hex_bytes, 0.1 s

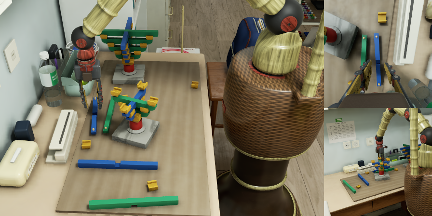R -273 860 1153, 0 100 -1, -99 0 -10, 41. Camera 955, 0 61 79, 100 0 0

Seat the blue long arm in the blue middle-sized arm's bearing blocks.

803804839800800800AF9
